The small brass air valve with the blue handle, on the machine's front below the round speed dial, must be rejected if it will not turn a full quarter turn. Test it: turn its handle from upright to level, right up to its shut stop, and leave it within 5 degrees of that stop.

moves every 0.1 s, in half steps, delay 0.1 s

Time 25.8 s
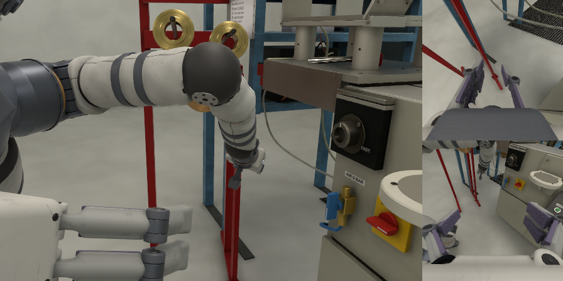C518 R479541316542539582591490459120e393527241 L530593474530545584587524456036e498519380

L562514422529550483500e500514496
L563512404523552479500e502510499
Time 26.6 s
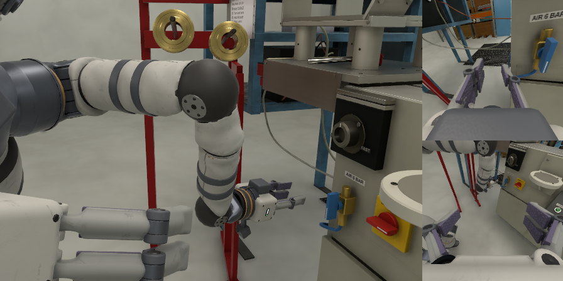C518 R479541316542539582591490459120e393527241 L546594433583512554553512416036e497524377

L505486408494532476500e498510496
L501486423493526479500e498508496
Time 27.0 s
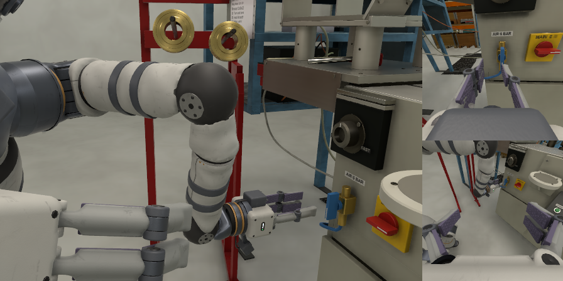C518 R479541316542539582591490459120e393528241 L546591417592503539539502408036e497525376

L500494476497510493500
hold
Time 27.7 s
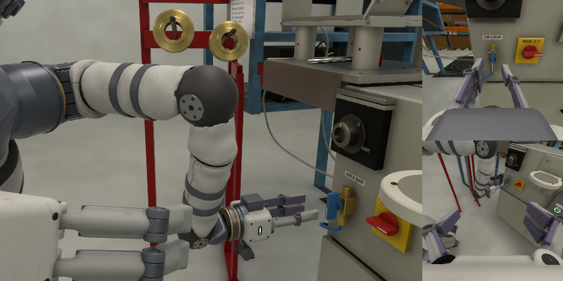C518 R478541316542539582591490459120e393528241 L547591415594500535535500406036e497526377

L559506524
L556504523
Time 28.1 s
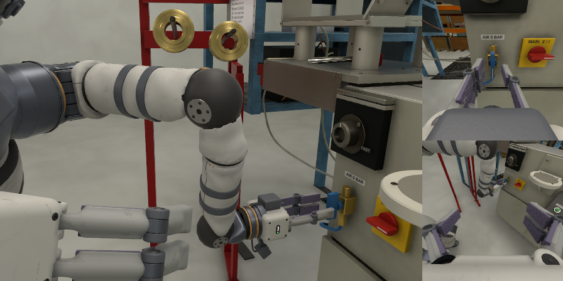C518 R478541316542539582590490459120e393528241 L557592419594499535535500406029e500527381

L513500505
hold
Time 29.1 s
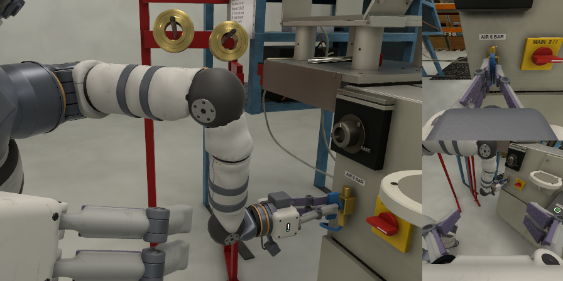C518 R479541316542539582591490459120e393528241 L560592420594500534534500406009e500527382

hold
L500500500488500497500
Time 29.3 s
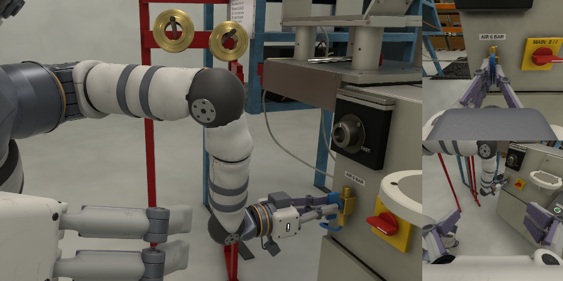C518 R479541316542539582591490459120e393528241 L560592420594500534534500406009e500527382

L500500500474500490500
L500500500453500483500
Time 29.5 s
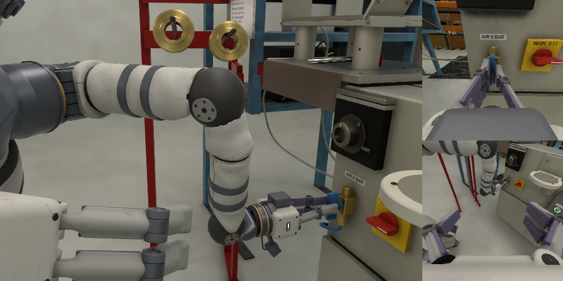C518 R479541316542539582591490459120e393528241 L560592420594500534534491406009e501527383

L501500502437500476500
L501500502419500470500
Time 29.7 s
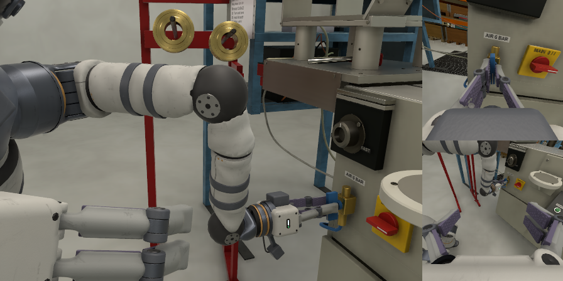C518 R479541316542539582591490459120e393528241 L560592420594500534533469411009e502526387

L501500502406500465500
L501500502401500463500
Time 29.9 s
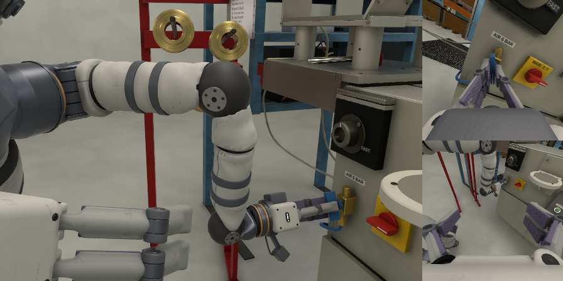C518 R479541316542539582591490459120e393528241 L560592420594500534527439425009e504525392

L501500502403500464500
L501500502414500468500
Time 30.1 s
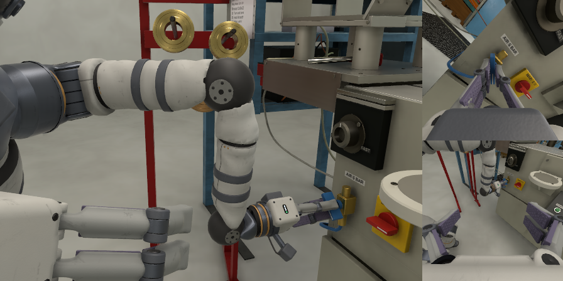C518 R479541316542539582591490459120e393528241 L560592420594500534515411458009e505524398

L501502502427500473500
L501502502445500480500
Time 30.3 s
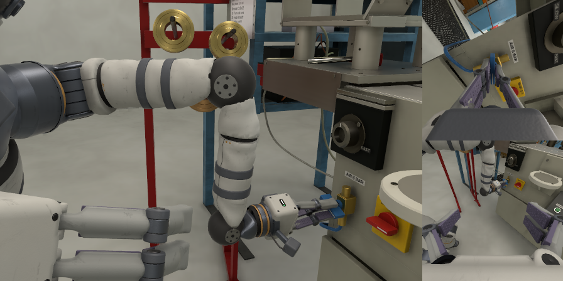C518 R478541316542539582591490459120e393528241 L560592420594500535509404475009e506524403

L501502502459500486500
L501502502471500489500
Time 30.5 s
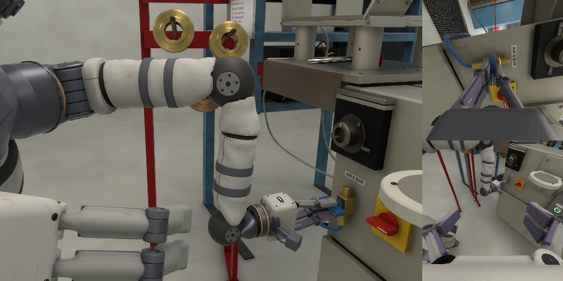C518 R478541316542539582591490459120e393528241 L560592420594500535503401490009e507524406

L501502502479500492500
L501502502485500496500
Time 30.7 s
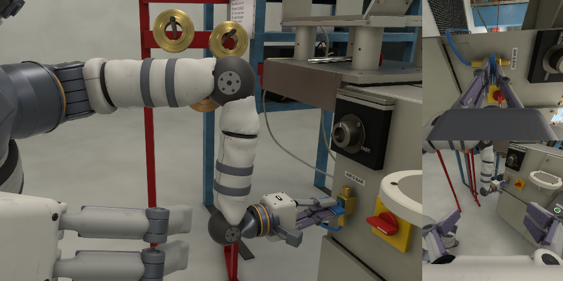C518 R478541316542539582591490459120e393528241 L560592420594500535500400498009e507525408

L501502502488500497500
L501502502488500497500
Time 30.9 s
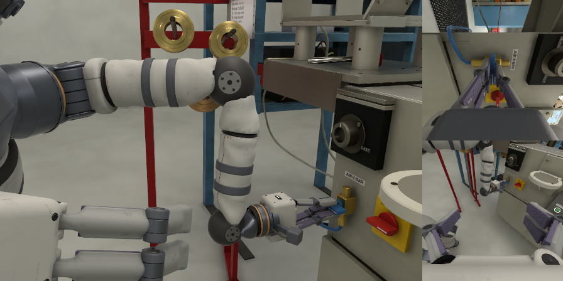C518 R478541316542539582591490459120e393528241 L560592420594500535500400500009e507525408

L500500500500500500500
hold
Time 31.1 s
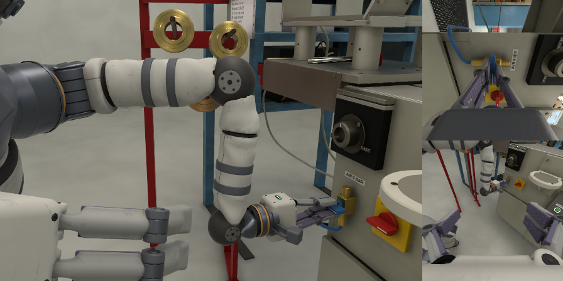C518 R478541316542539582591490459120e393528241 L560592420594500535499400501009e507525408

hold
hold
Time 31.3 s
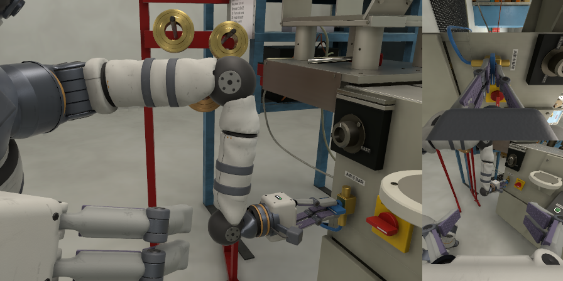C518 R479541316542539582591490459120e393528241 L560592420594500535500400500009e507525408

hold
L500500500500500500515
L500500500500500500512
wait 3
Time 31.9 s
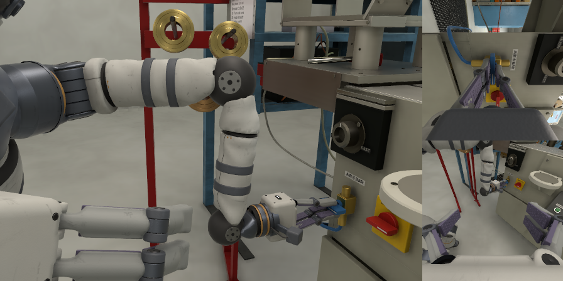C518 R479541316542539582591490459120e393528241 L560592420594500535500400500013e507525408

hold
L492500497500500500540
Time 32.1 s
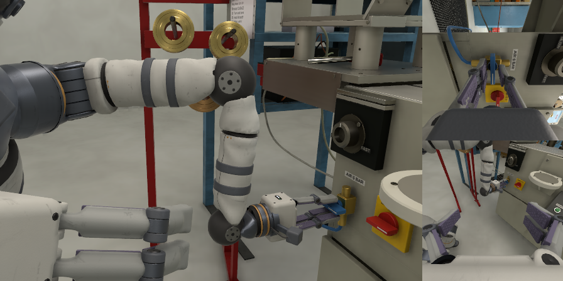C518 R479541316542539582591490459120e393528241 L560592420594500535500400500021e507525408

L471500489500500500540
L445500479500500500540
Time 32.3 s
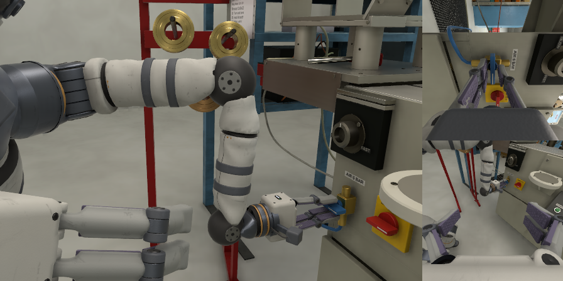C518 R479541316542539582591490459120e393528241 L559591419594500535500400500021e507525408

L421500469500500500540e498508470
L410502465500500500540e493512440
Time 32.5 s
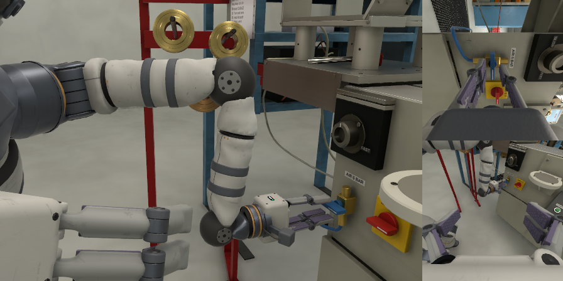C518 R479541316542539582591490459120e393528241 L552591417594500535500400500048e507525405

L416502467502500499540e488514424
L436500474501500497540e487518436
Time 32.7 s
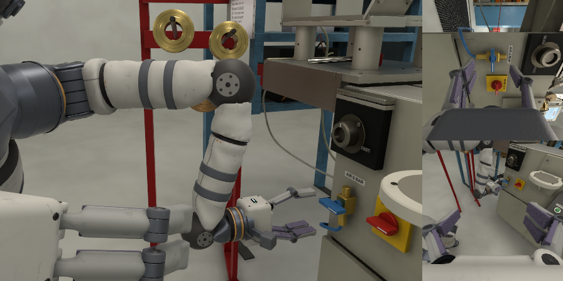C518 R479541316542539582591490459120e394528241 L543592413594501534501400501080e506526398

L466500487501498497533e492508462
hold
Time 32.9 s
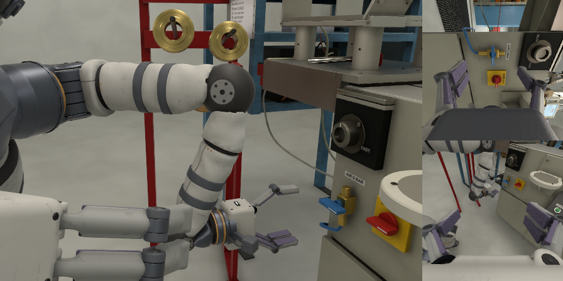C518 R479541316542539582591490459120e394528241 L537591411594500534500400500120e505528394

hold
L499500498
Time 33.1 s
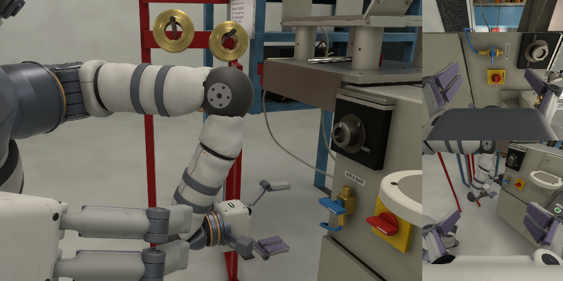C518 R479541316542539582591490459120e393528241 L537592411594500535500400500120e504528393

L499500498
hold
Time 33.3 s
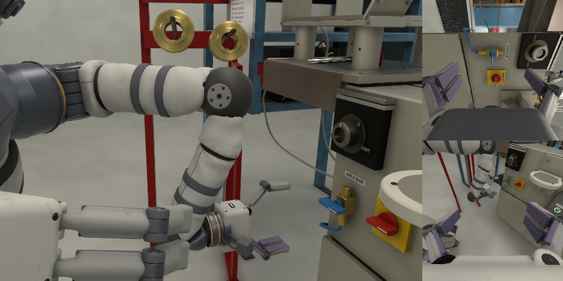C518 R478541316542539582591490459120e393528241 L537592411594500535500400500120e504528393

hold
hold
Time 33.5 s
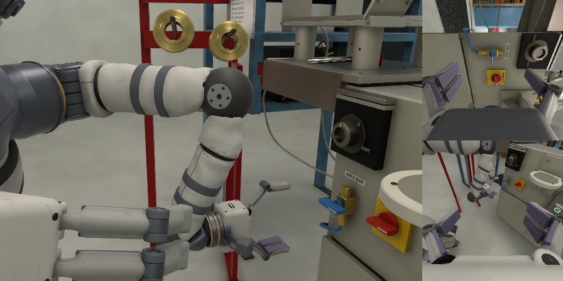C518 R479541316542539582591490459120e393528241 L537592411594499535500400500120e504528393

hold
hold
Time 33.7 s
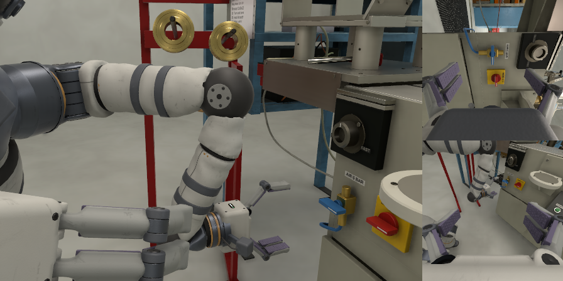C518 R479541316542539582591490459120e393528241 L537592411594499535499400500120e504528393

hold
hold
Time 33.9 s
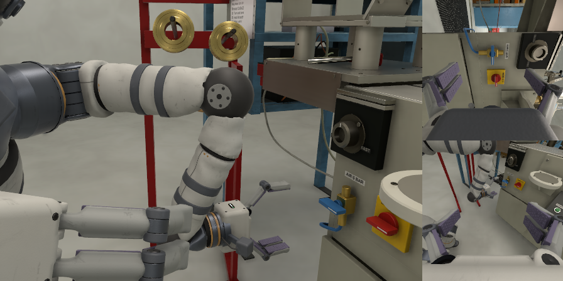C518 R479541316542539582591490459120e393528241 L537592411594499535499400500120e504528393

hold
hold
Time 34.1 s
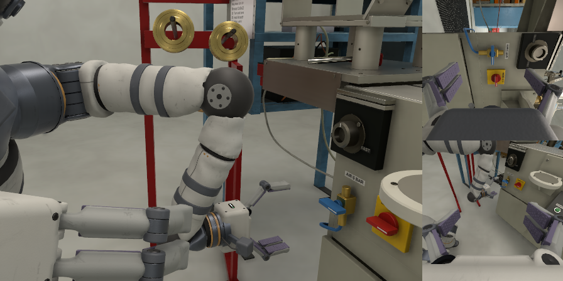C518 R479541316542539582591490459120e393528241 L537592411594499535499400500120e504528393

done
